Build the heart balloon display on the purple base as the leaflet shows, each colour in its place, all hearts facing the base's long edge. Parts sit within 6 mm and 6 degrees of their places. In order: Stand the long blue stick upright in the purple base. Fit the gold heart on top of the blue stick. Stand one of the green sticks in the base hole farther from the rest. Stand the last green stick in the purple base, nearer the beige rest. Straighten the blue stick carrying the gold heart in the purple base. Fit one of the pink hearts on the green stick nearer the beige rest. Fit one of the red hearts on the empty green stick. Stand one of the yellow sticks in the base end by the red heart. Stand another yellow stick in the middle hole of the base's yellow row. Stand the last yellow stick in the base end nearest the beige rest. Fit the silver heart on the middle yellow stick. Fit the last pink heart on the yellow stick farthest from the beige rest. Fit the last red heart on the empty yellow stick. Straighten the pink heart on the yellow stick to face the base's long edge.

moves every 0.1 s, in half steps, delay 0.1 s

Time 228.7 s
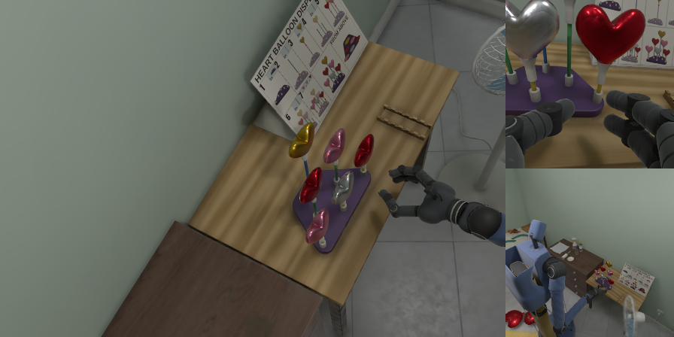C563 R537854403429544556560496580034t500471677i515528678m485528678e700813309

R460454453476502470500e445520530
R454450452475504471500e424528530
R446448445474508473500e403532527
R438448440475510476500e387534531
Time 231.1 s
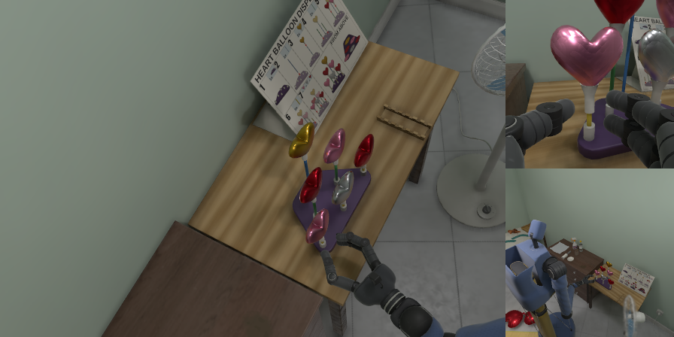C563 R498856364433508574574504567034t500471677i515528678m485528678e660824314

hold
R486500512501502498500
R469502528501506498500
R464502534
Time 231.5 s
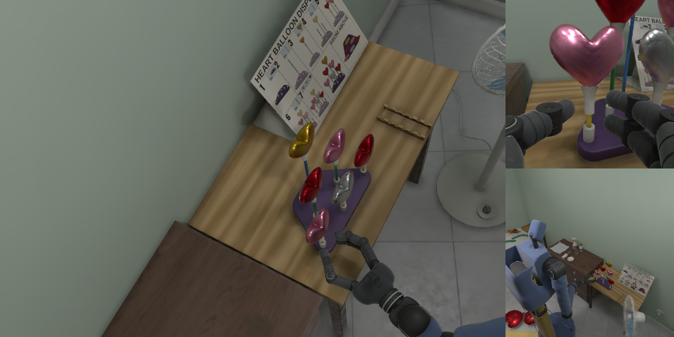C563 R495856367435508575576504565034t500471677i515528678m485528678e656824314

R471502529e468500523
R483500520e480498526
R492498509
R497500501
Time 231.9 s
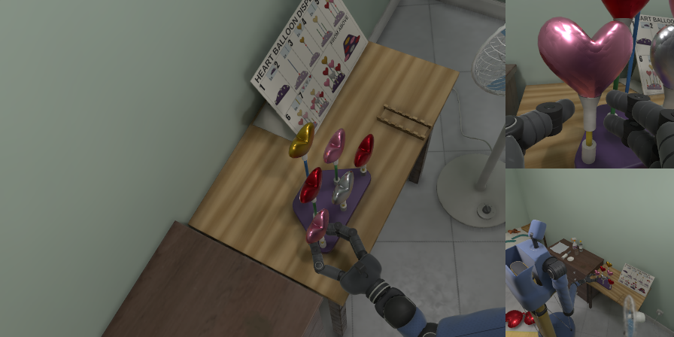C563 R491857372435509576576504565034t500471677i515528678m485528678e652824316

hold
hold
hold
Rt500506500i500495500m500494500
hold
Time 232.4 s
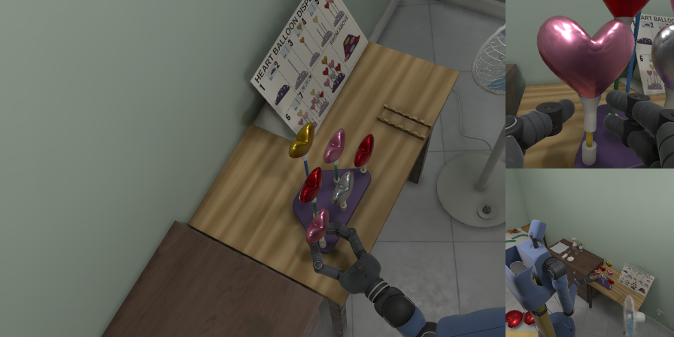C563 R490857372435509576576504565032t500472677i515527678m485527678e651824316

Rt500506500i500495500m500494500
Rt500506500i500495500m500494500
Rt500506500i500495500m500494500
Rt500506500i500495500m500494500
